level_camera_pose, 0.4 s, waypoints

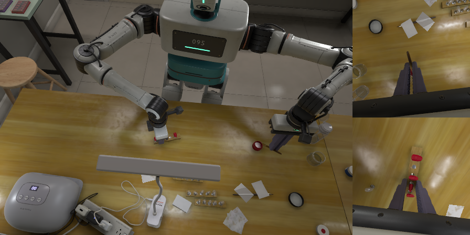R -48 868 382, 0 100 1, 24 0 -97, 24. L 385 726 291, -1 99 -12, -100 0 8, 7. Base. Camera 890, 2 87 49, 100 -3 0
R488717346500600501524500403024 L596681323499599488400500508007 B500500500

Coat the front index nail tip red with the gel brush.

R488708346500600501527500404060 L596681323499599488400500508000
